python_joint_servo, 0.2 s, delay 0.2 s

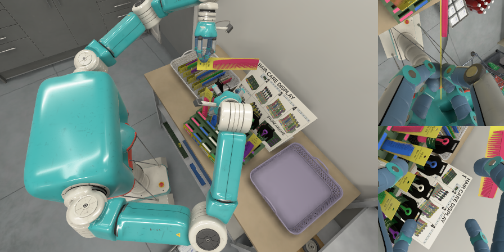R joints 84 39 -33 93 91 -82 48, 495 -29 473, 27 67 -69, 84 19 51, 87, tips 0 -50 123, 50 0 123, 0 50 123, -51 0 123. L joints 97 55 -54 73 -55 101 5, 476 169 476, -12 -48 -87, 69 -67 28, 0, tips 0 6 122, 6 0 123, 0 -6 123, -6 0 122. Torso joints 504. Base. Camera 276 -353 981, 14 44 -89, 97 -23 4
right.servo_j([1.469, 0.688, -0.582, 1.627, 1.586, -1.429, 0.841])
right.gripper.move(0.087)
right.move_thumb(0.000, -0.050, 0.123)
right.move_index(0.050, 0.000, 0.123)
right.move_middle(0.000, 0.050, 0.123)
right.move_ring(-0.051, 0.000, 0.123)
left.servo_j([1.697, 0.958, -0.944, 1.281, -0.962, 1.768, 0.094])
left.gripper.move(0.000)
left.move_thumb(0.000, 0.006, 0.122)
left.move_index(0.006, 0.000, 0.123)
left.move_middle(0.000, -0.006, 0.123)
left.move_ring(-0.006, 0.000, 0.122)
torso.move(0.504)
base.move(0.000, 0.000, 0.000)

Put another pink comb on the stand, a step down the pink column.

right.servo_j([1.486, 0.636, -0.599, 1.557, 1.606, -1.435, 0.705])
right.gripper.move(0.088)
right.move_index(0.051, 0.000, 0.123)
left.servo_j([1.549, 0.946, -0.831, 1.599, -0.890, 1.469, 0.145])
left.move_thumb(0.000, -0.014, 0.108)
left.move_index(-0.023, 0.000, 0.098)
left.move_middle(0.000, 0.024, 0.097)
left.move_ring(0.023, 0.000, 0.098)
